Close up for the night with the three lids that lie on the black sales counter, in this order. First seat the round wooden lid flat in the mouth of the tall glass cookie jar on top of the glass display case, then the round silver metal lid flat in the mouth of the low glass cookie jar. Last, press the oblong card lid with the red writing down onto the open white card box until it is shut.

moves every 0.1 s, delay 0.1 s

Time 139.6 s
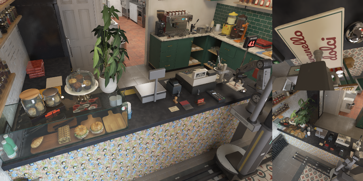C535 R801784693500600501591499541000e804680625

R528501538503485499500
R531500542504483499500
R532500543504483499500e505515530
R532501544503486499500
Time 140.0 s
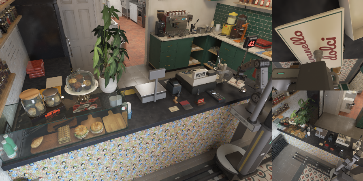C535 R812784708501600505581496558000e805684634

R531501544502490499500
R531502542502494499500
R528507537502497500500
R523512532502498500500
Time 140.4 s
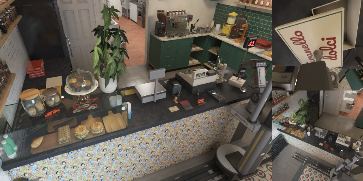C535 R827785729501600508570493571000e811695652

R516515522
R510515513
R504511509
R501508507
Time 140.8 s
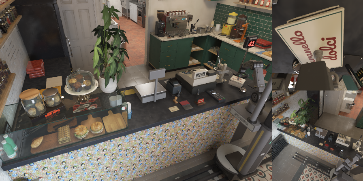C535 R834791738501600509569493572000e813702659

R500505506
R500502505499500500500
R500502503497500500500
R500503502496500500500
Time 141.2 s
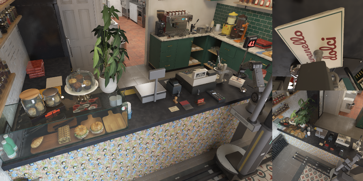C535 R834793740501600509569493572000e814703661

R500503501496500500500
R500503500496500501500
R500503500497500501500
R500502500497500500500
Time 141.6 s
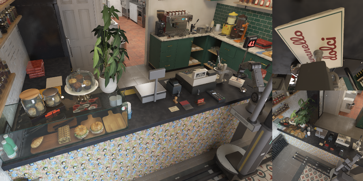C535 R834794741500600502569498572000e814707663

hold
hold
R500500500
hold
R500501500500500500530
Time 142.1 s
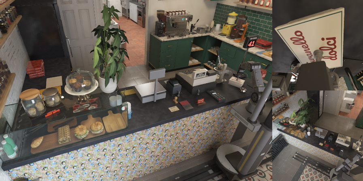C535 R834795741500600500569500572000e814708664

R500504500
R500506500
R500507500
R500508500
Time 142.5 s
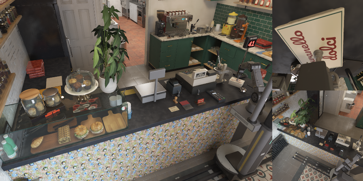C535 R834796741500600500569500572040e814709665

R500508500
R500508500
R500507500
hold
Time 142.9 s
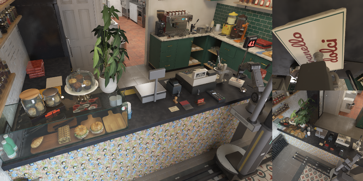C535 R834798741500600501569499572040e814709665

hold
R500500500
R499492499
R498479497
R496467493
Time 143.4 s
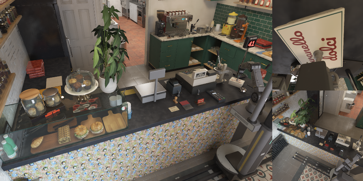C535 R834795740500600500569500572040e814708664

R492459488
R488457482
R486461480
R486467481
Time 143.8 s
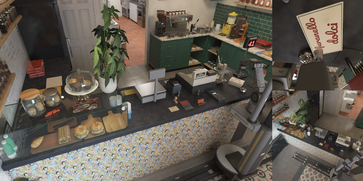C535 R829776733500600501569499572040e811696653

R489476485
R493483490
R497492495
hold
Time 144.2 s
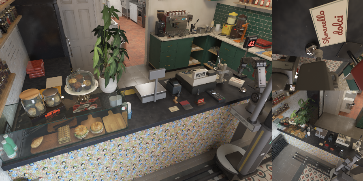C535 R825768728500600501569499572040e810691647

R500500500
hold
hold
hold
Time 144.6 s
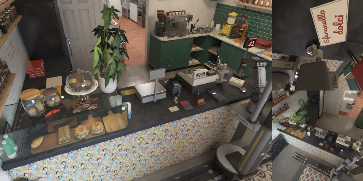C535 R825768728500600500569500572040e810691647

hold
hold
hold
hold
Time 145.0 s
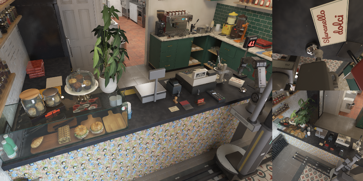C535 R825768728500600500569500572040e810691647

done
